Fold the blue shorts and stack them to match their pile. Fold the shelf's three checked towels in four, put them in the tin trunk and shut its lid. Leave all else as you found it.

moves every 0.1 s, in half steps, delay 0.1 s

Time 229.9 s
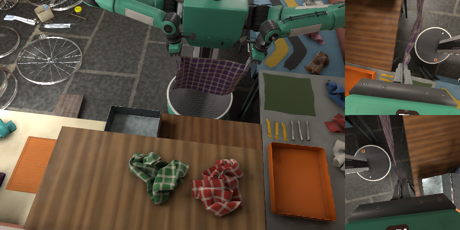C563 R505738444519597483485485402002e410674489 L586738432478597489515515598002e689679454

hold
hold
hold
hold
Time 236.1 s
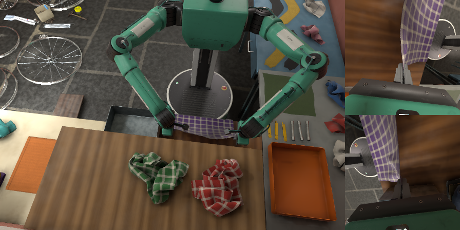C563 R493791376513598515485517403002e436704440 L576791363492598519515482597002e646704410

hold
hold
hold
hold
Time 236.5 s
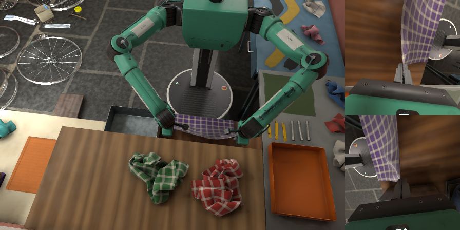C563 R493791376513598515485517403002e436704440 L576791363493598518515483597002e646704410

hold
hold
hold
hold
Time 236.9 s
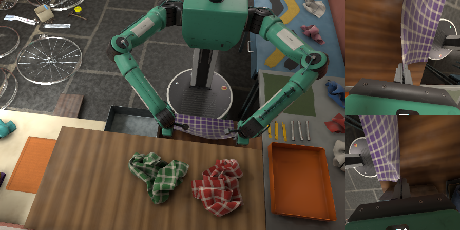C563 R493791376513598515485517403002e436704440 L576791363493598518515483597002e646704410

hold
hold
hold
hold
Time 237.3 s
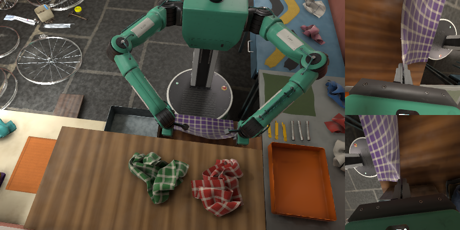C563 R493791376513598515485517403002e436704440 L576791363493598518515483597002e646704410

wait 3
R498498497494500502500 L499498496498500501500e491500497
R499498491489500502500 L498498489496500501500
R499498488488500501500 L499498488493500500500
R498500489487500502500 L499498488493500500500
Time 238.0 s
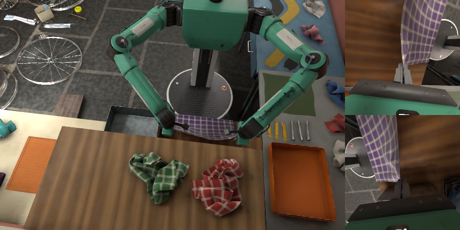C563 R493791375512599511485513402002e436704440 L576791362492598517515485598002e646703410

R498500489487500502500 L499498488494500502500
R498498489487500502500 L498498489491500501500
R500500500489500502500 L500502500488500501500
R502502513489500502500 L502502513487500502500
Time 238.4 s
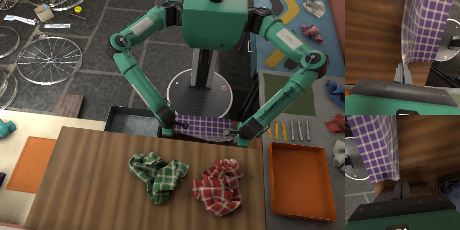C563 R492792372511599502485504401002e435703441 L575791359492599511515490598002e646703410

R502504525487500502500 L506504527481500504500
R504504534482500502500 L506504534476500504500
R504506538481500504500 L506506537473500504500e545500520
R506506537482500502500 L506506537473500504500e541506518
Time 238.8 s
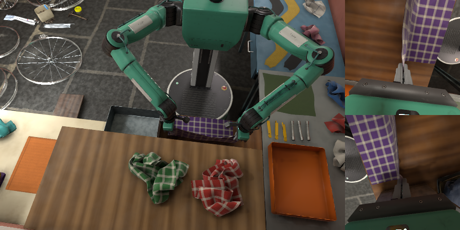C563 R493793378509599491485493401002e432700444 L576793364489599496516505599002e652700413

R505508535484500501500e475508517 L506510537473500504500e538510517
R504508534482500502500e475512517 L505508535472500505500e537516516
R503510537484500501500e482506512 L504510534472500505500e533516516
R506508534485500503500e483512511 L504510534473500504500e525512512
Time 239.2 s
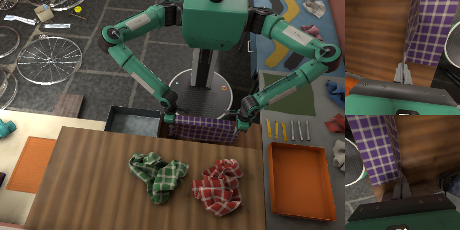C563 R494795385507597479485480403002e427699449 L577795372486596476515526595002e662702418

R506510534485500503500e479526512 L506510534473500504500e527526511
R504512534487500502500e481522511 L506510534473500504500e532544512
R504510534487500502500 L505510533471500503500e528546510
R505510535485500503500 L505510533471500503500
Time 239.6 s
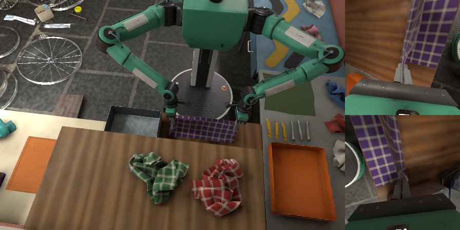C563 R495797392506595469485470406002e422702452 L579797379483589458514544589002e669707421

R505512535485500503500 L505512533472500505500
R504516534487500502500 L505516533472500505500
R504518534487500502500 L504518534472500505500
R504522534487500502500 L505520533472500502500
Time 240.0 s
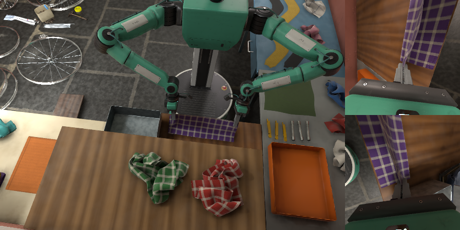C563 R496800399504591459486460409002e420704453 L580801386480578440512562577002e674716423

R504522534487500502500e489544502 L505520533472500502500
R504520534489500502500e483556507 L504520534472500505500
R505520535488500501500 L505522535472500505500
R505522535488500501500 L504522534471500503500e502568506
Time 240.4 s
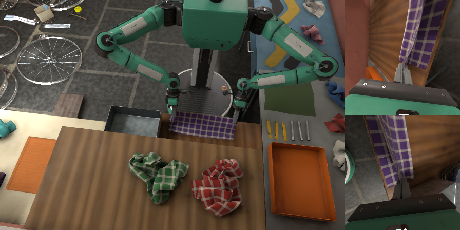C563 R497805406503587451487452413002e417713454 L581805393478564426510577563002e675727424

R506528534489500502500 L504526534471500503500e503578512
R505532533492500503500 L505530533473500504500e500580517
R504530531494500502500 L506530530476500504500e502572521
R504526527496500501500 L504526527478502503500e505566525
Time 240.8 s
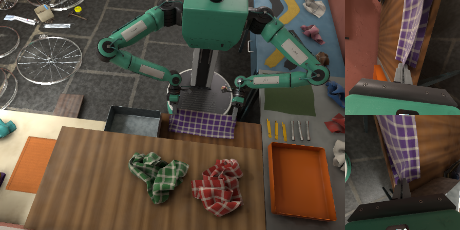C563 R499811413502584445487446417002e416721454 L582811400477547415507588547002e676743426

R503518522497500499500 L502518521482500502500
R501514516497500499500 L503512515488500501500
R501506509 L501506509
L501500504498500501500
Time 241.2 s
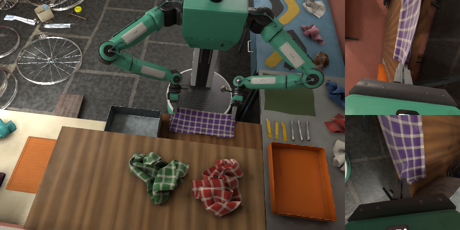C563 R499815417502583444487444418002e417726454 L582815403476538411506593537002e676754430

L499498503
hold
R498498501
R497494499 L499494498504500499500
R498490497e491504508 L497490495511500498500
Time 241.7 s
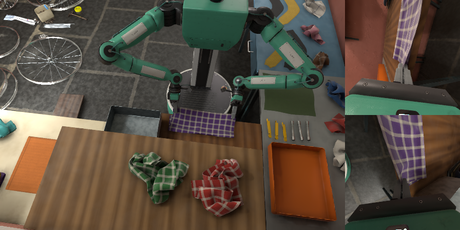C563 R499815417502583444487444418002e417727454 L582815404475537411506593537002e676754430

R497484492e489508512 L497484492517500496500
R496482491e489506512 L496480491519500496500
R495478489e492498510 L495478489522500497500
R495476489e495488506 L495478489525500498500
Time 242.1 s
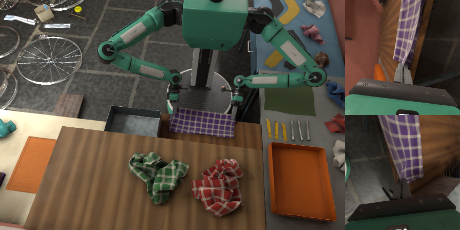C563 R499813415502583444487444418002e415728456 L582812402476547415508588547002e677749429

R495478489 L495478489525500498500
R495480489 L496480491524500496500
R495490486 L494488487524500496500
R493502483 L494500485525500498500
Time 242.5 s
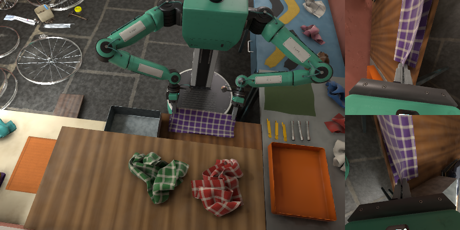C563 R497808412502583444487444418002e413725458 L581808399478562425510578562002e678740428

R492506481 L492506481525500498500
R493506483 L492508481524500496500e486468483
R494512485 L493510486522500497500
R494518487 L494514487519500496500
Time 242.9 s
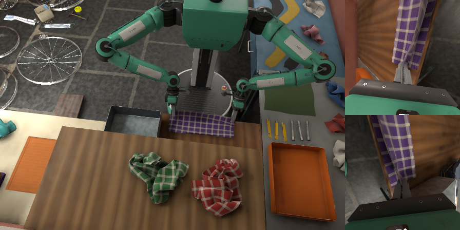C563 R496809408502583444487444418002e413725458 L579810395480575437512565575002e676734425

R496522491 L497522492513500498500
R499526496 L499526496507500500500
R500524500 L502524499504500499500
R500516500e507506493 L500516500
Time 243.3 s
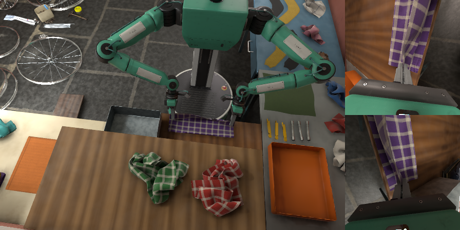C563 R495814406502583444487444418002e414728457 L578814393481582446513557581002e674733423

L498508501
hold
L501498502
hold
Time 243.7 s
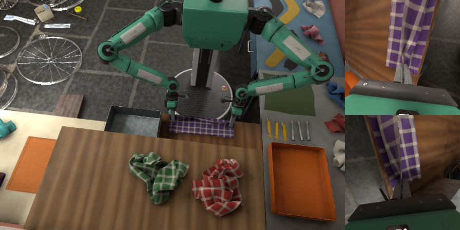C563 R495817406502583444487444418002e415728456 L578817393481582446513556582002e673734423

hold
hold
R500500500 L500500500
R500502500 L500502500
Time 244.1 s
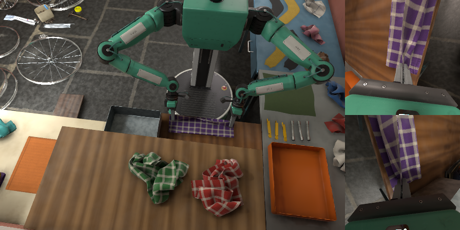C563 R495817406502583444487444418002e415728456 L578817393481582446513556582002e674734423

L500502500
R500500500 L500502500
R500500500 L500502500
R501502502 L499502503
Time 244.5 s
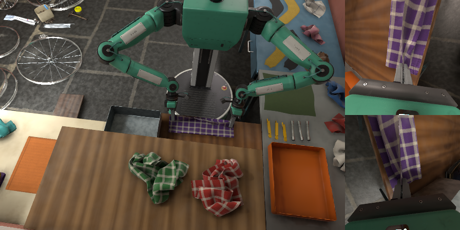C563 R495817405502583444487444418002e415729456 L578817392481582446513556582002e673734423

R502502506 L499502506
R502502511 L501502509
R502502513 L502502513
R502504513 L503502515
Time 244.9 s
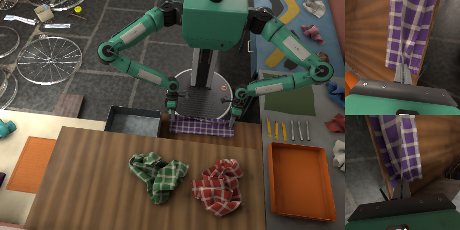C563 R495817406502582443487444418002e415729456 L578818393481582446513557582002e673735423

R502506513 L501504516
R501506516 L501506516
R501508516 L502506513
R501510516 L502508513
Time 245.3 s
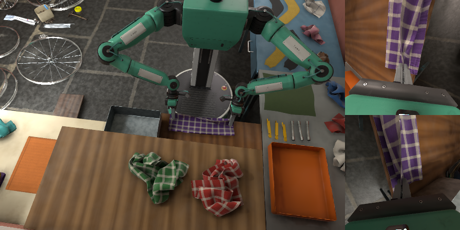C563 R496817409502582443487443419002e414730457 L578818396481582446513557581002e674736423

R503510515 L502510513
R502510513 L503510515
R502510513 L502510513
R501510512 L502510511
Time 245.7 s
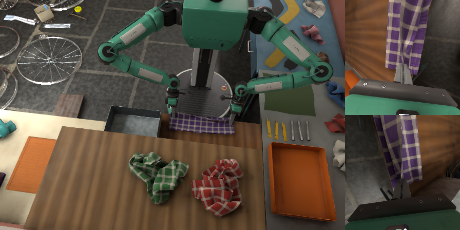C563 R496817410502582442487443419002e414731457 L579818398481581445513557581002e674737424

hold
hold
hold
R498510508 L503510508
R501510512 L502510511
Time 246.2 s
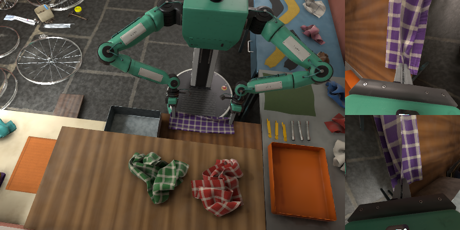C563 R496817411502582442487443419002e414731457 L579818398481581445513557581002e674737424

R500510514 L502510513
R500510514 L503510515
R501510512 L503510512
R500508510 L502508511504500499500
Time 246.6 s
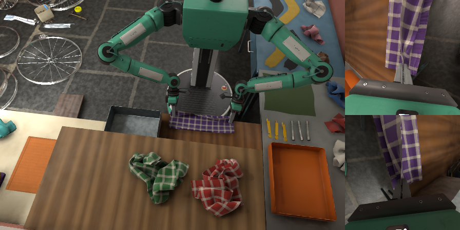C563 R497817413502582442487443419002e414732458 L579818400481581445513557581002e675737424

R499500506504500499500 L503498508507500500500
R498488501507500500500 L501486502509500499500
R494470492512500499500 L498468494511500498500
R493456486513500498500e496448501 L497454485515500497500
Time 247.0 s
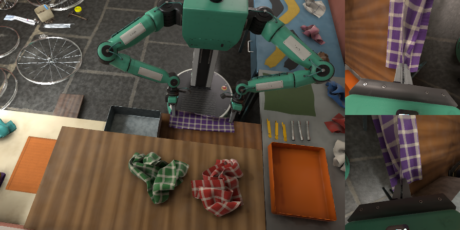C563 R496816413502584446487447416002e414731458 L579816400482584449513554583002e675736425

R493454476518500498500 L496454476519500496500
R495460467521500498500 L493460468522500497500
R494462463522500497500 L492464464522500497500
R492464464521500495500 L492464464522500497500
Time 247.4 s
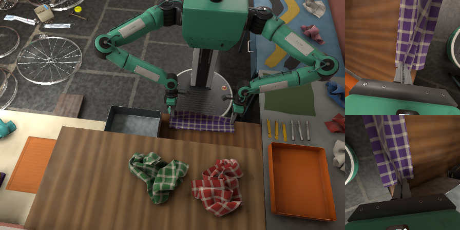C563 R495807407503591458486459410002e413719458 L578807394484591461514541590002e674726423

R492462464521500495500e502480499 L494462466522500497500e481458486
R495462465522500497500e515464487 L494462466522500497500
R494474463522500497500e524466479 L493472461522500497500
R494482456522500497500e526480478 L492484457522500497500
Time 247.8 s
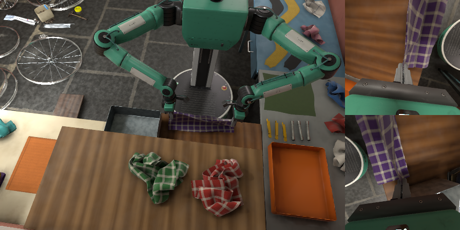C563 R493800399506596473486474405002e415712457 L576800386486596477515525596002e670718420

R493490454525502498500 L490490454525500498500
R492490452525502498500 L492492452525500498500e459502475
R492492452524500496500 L492492452522500497500e456498474
R493494458521500495500 L492494460519500496500
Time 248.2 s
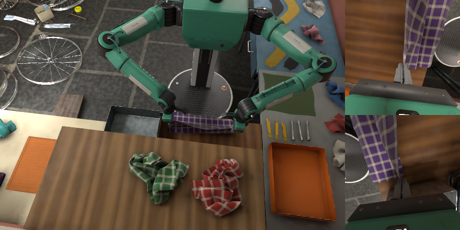C563 R491798388508599491484492402002e421709451 L575798375489599495515507599002e663717416

R498498482506500498500 L496498483504500499500
R501502509491500501500 L501502509485500503500
R502504528482500502500 L506504527473500504500
R504504531479500505500 L506504530471500503500
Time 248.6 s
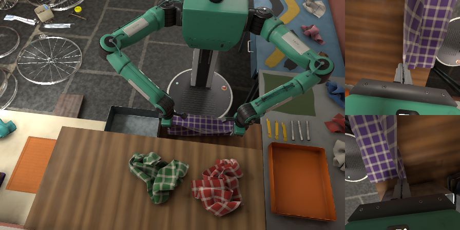C563 R491798385509599492484494401002e423711449 L574798372488599493516509598002e660717414

R503506529479500505500 L505506528472500505500
R505508528481500504500 L504508527472500505500
R503506529479500502500 L505506528472500505500e522502514
R503506529479500502500 L504506531472500505500
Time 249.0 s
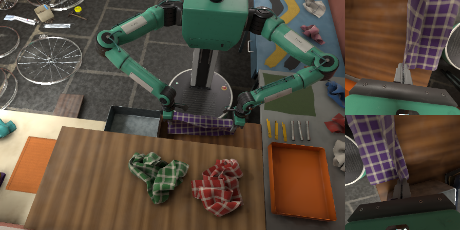C563 R492800392506597477485479404002e419709453 L575800378485595472515530594002e667717418

R504508531482500502500 L504508531471500503500
R506512530485500503500 L505514533471500503500
R506516530487500502500 L504516531472500505500
R504518531487500502500 L507518532472500505500
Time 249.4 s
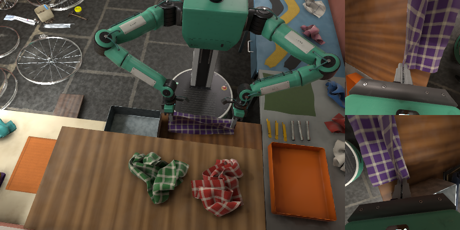C563 R493802398505594465485466407002e416711456 L576802385482586453514549586002e672720421

R504516531487500502500e495518503 L505518533471500503500
R503516529487500502500e497518502 L505516533471500503500
R503516529487500502500e497522502 L505516533471500503500
R504516531487500502500e497526502 L505516533471500503500
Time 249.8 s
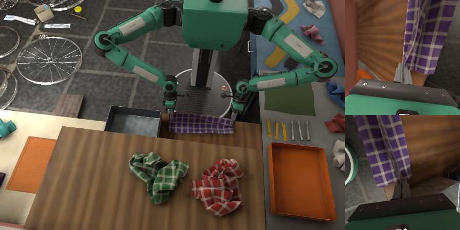C563 R494806404504590456486457411002e414714457 L577806392479574436512567574002e674729423

R504520531489500502500 L505518533471500503500
R503522529491500501500 L505522533470500506500
R503526529491500501500 L503526532470500506500e490558507
R503528529 L503530532471500503500e486556505
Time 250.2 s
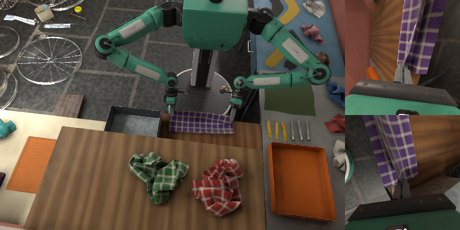C563 R495810410503586450486451414002e413720458 L579810399477558422509581558002e675741425

R504528527496500501500 L503528529473500504500e485552506
R504524524496500501500 L504524527476500504500
R504518519496498501500 L504516519482500502500
R502510513 L503512515488500501500
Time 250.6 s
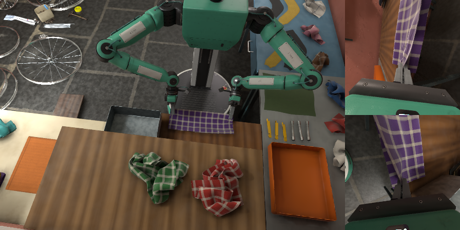C563 R496816415502585447487448416002e413726458 L579816404476543413506590542002e672752427

R500504507498500501500 L501506509493500500500
R499500503
hold
hold
hold
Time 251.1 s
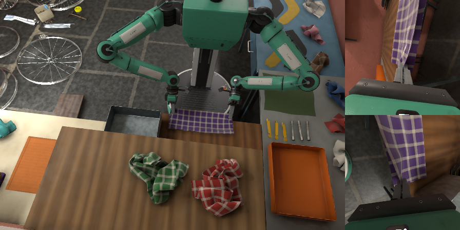C563 R496817416502584446487447416002e413728458 L579817406476539411506592539002e672756427

R501498502500500500516 L500498500500500500516
hold
hold
L499498503
R497498502
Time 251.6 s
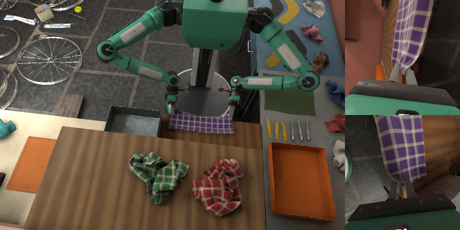C563 R496817416502584446487447416018e414728458 L579817405476539411506592539018e672756427

R488494508e483512521 L501498509
R477490516e468516541 L505496514e511510512
R464482525501500497500 L506494523
R456474528503498493508 L507494529498502501513
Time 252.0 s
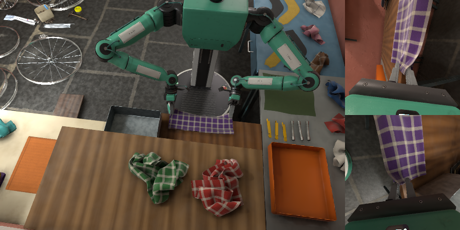C563 R493816418502584446487447416018e410730462 L580817407476539411506592539018e672757428

R466464525507494486500e448480584 L510502529494508499500e521512524
R482456517511490478508e452482589 L511508527491514497513e533516538
R491448511514486474500 L510510522489518498500e539512543
R491446511514486471506 L507508514490520500507e536506543
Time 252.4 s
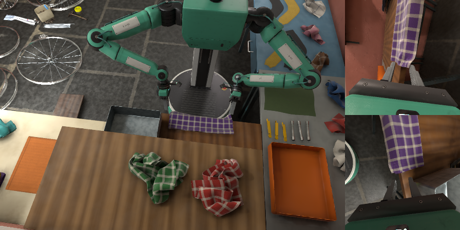C563 R487809423513586451486452413034e400726479 L582818412471536411509593535043e677760434

R491448511514488471500 L503508505491520501500
R493448507513488469500 L502504499494518502504
R496450498513490469500 L499502496496512501500
R497454488513494469500 L499502498497508499500e510498510
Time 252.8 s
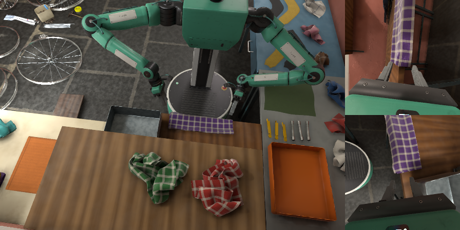C563 R485798425536585462485465408040e394720496 L582819414459530414513595528054e684759440

R499454484512496468500 L500500500498506501500
R500454483512494468500
R500452486512494468500 L501498502
R500452486512494468500
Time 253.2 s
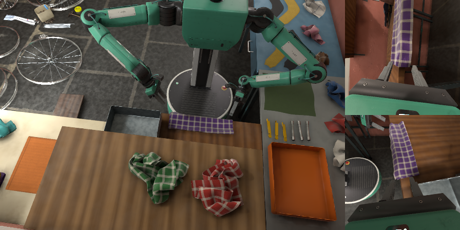C563 R484788421556577471482477404040e392719502 L582820413455529416514596525054e686758442

R499452484512494468500
R500452483512494468500
R499450484512494468500
R499450484512494468500e502504489
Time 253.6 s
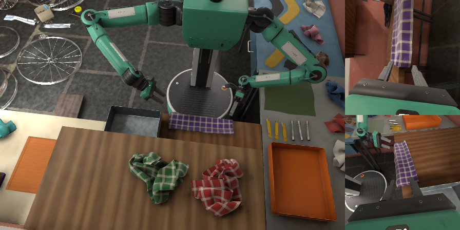C563 R483778417574564480482489402040e392721503 L582820413455529416514596526054e686758442

R502452482509496467500
R504452478504498466500
R506454477499498467500
R506456477496498466500
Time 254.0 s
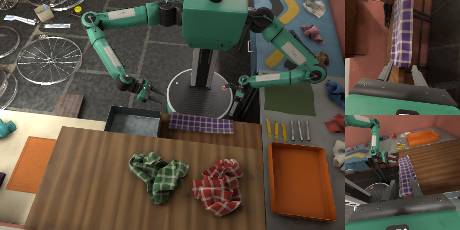C563 R483768412588545485484499401040e392723500 L582820413455529416514596526054e686758442

R505460479496500469500
R503466483496500473500
R504472488495500479500
R503480491497500485500
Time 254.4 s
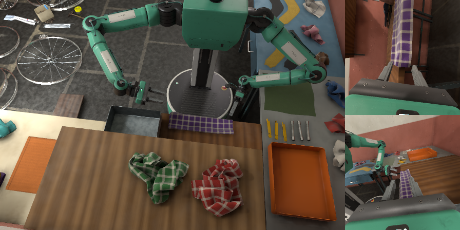C563 R484760407596524485485500401040e393727498 L582820413455529416514596526054e686758442

hold
hold
hold
R519504499500500507500
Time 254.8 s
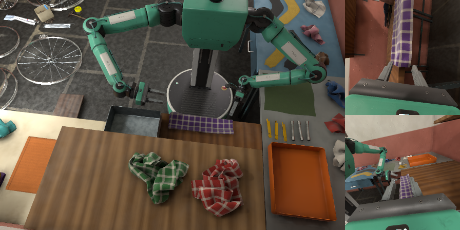C563 R484757406597517485485500401040e393728497 L582820413455529416514596526054e686758442

R535510495501500516500e506484474
R555516489504500524500e513476455
R570522486504500531500e519466443
R578526486504502534500e528460430
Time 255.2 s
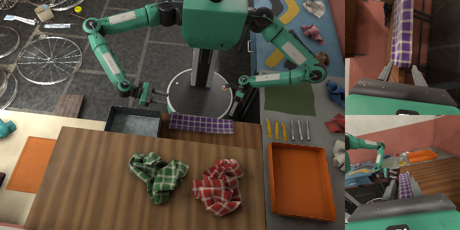C563 R491760404595527485485500401040e395725492 L582820413455529416514596526054e686758442

R576524487504502534500e534450426
R576524487505500533500e541442421
R575524485505500533503e554430415
R575524485505500535500e567418413
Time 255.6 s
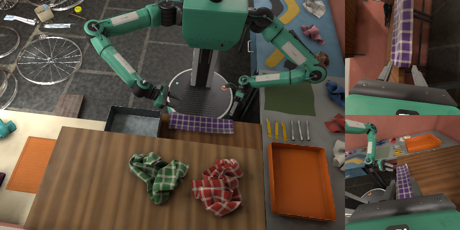C563 R507765401586550487485500401040e401715476 L582820413455529416514596526054e686758442

R575522485505500535500e582416410
R573524487504500534500e594416414
R571528488503502532503e607416420
R573532487504502531503e620424423
